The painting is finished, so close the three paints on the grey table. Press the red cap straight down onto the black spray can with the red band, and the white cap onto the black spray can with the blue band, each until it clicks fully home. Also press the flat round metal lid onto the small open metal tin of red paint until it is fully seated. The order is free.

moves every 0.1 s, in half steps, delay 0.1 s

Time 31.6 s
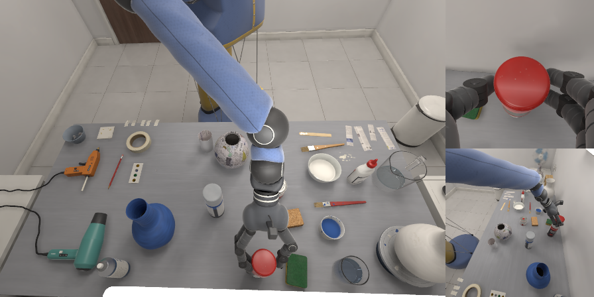C557 R525661259499574433400500501057t500460676i515540678m485541678e457548388

hold
R501498501
hold
hold
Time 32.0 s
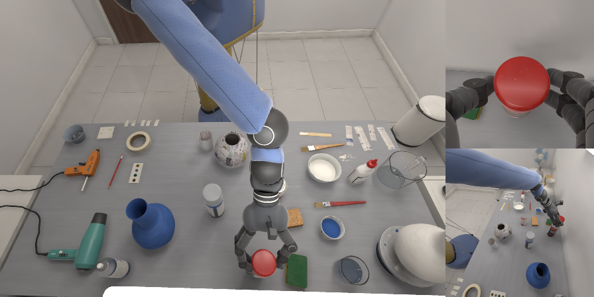C557 R525661258499574433400500502057t500460676i515540678m485541678e457548388

hold
R498520504
R496542504
R497546503
R497536503
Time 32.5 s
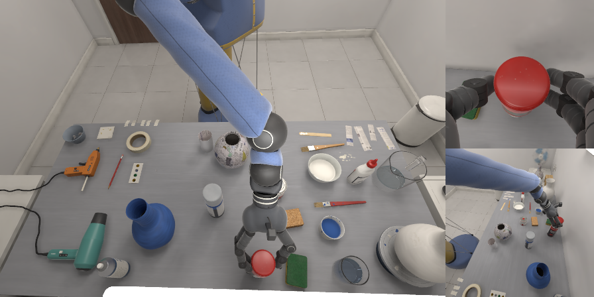C557 R524666259499574433400500502057t500460676i515540678m485541678e458551387

R498522504
R500514506
R498512504
R499518501
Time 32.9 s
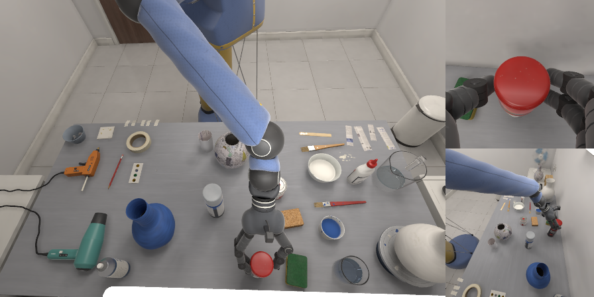C557 R525672259499574433400500501057t500460676i515540678m485541678e459553386

R497522500
R497524500
R496528498
R494528497
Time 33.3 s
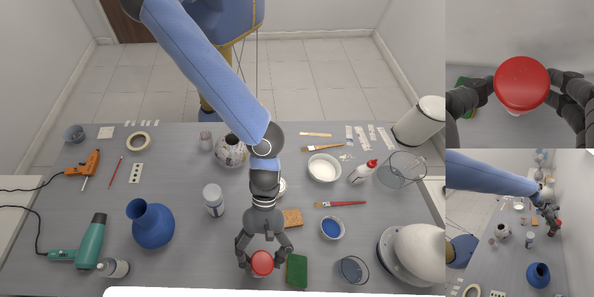C557 R525672259499573432400500501057t500461676i515540678m485541678e460554386

R494528497
hold
R496522498
R494516500
R496510498
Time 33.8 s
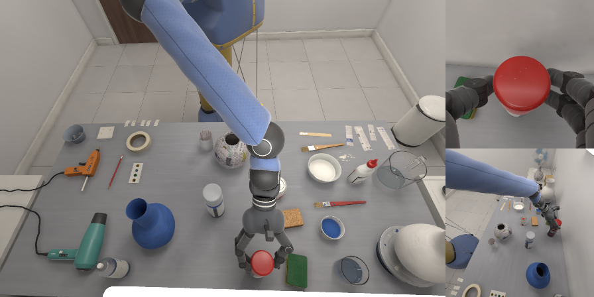C557 R525673259499573432400500502057t500460676i515540678m485540678e460554386

R496506498e494514497
hold
hold
hold
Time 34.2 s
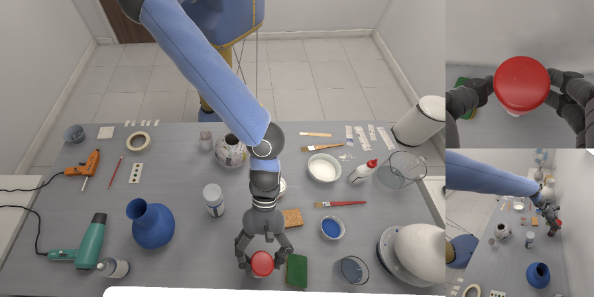C557 R525672259499574433400500502057t500460676i515539678m485540678e459554386

R500494503
hold
hold
hold
